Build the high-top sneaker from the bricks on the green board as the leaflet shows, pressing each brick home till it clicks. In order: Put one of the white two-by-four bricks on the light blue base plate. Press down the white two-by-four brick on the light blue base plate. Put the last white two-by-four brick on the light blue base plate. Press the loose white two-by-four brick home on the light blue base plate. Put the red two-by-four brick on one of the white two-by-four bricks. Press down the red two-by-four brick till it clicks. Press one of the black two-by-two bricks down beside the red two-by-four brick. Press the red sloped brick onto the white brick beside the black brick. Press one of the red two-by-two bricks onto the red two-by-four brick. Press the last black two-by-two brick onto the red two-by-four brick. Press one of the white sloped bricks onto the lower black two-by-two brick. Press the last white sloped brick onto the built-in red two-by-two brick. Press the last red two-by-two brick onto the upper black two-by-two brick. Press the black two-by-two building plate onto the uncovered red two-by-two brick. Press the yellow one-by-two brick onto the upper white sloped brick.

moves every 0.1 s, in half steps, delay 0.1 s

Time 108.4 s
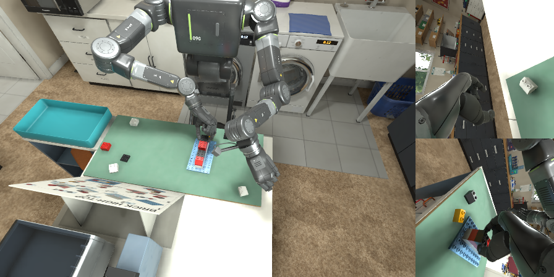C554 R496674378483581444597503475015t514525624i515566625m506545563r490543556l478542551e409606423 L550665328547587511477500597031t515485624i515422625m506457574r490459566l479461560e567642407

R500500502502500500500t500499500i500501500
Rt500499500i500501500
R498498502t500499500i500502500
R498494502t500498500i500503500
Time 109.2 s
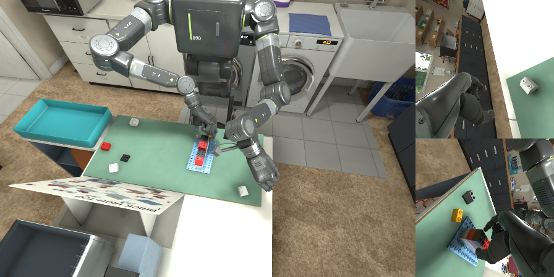C554 R495671378483581444597503475030t514515624i515577625m506543569r490540560l478541554e408602423 L550665327547587511477500597031t515485624i515422625m506457574r490459566l479461560e567641407

R447466487500494500500m500501505r500500502e459454522
R428470483500490500500r500500502l501499503
R413474477500488498500r500500502
R402482475500486498500r500500502l500500502
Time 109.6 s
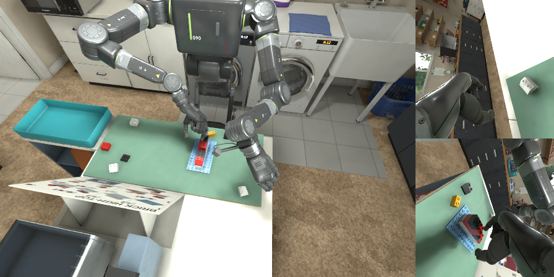C554 R481665374487581443598503481031t515515624i515578625m506544574r490540563l479539558e397592430 L550665327547587511477500597031t515485624i515422625m506457574r490459566l479461560e567641407

R398488474500484500500r500500502l500500502
R400490474500484500500r500500502
R423492478500488498500
R448496485
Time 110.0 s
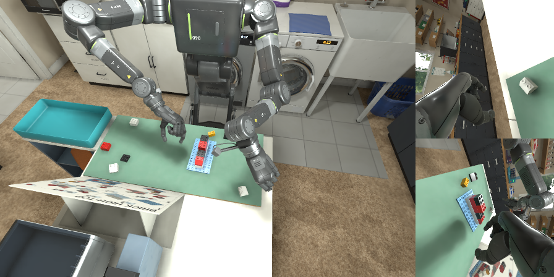C554 R461664369494581442600501492031t515515624i515578625m506544574r490540566l479539559e392578437 L550665327547587511477500597031t515485624i515422625m506457574r490459566l479461560e567641407

R466498492500496500500
R468498492500494502500
R468498492500494500500e518472497
R466498492500494500500e497496505
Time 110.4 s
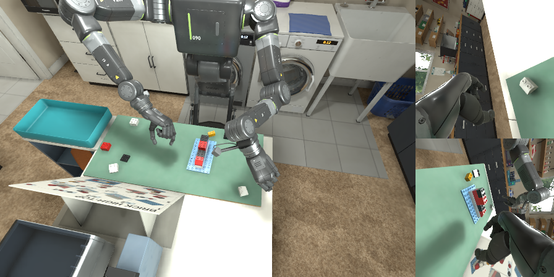C554 R454663366496581441600501496031t515515624i515578625m506544574r490540566l479539559e395570437 L550665327547587511477500597031t515485624i515422625m506457574r490459566l479461560e567641407

R443502486500492500500e476516515
R413504477500488500500e467524520
R396508474502486500500e467534518
R389510471500484500500e466546516
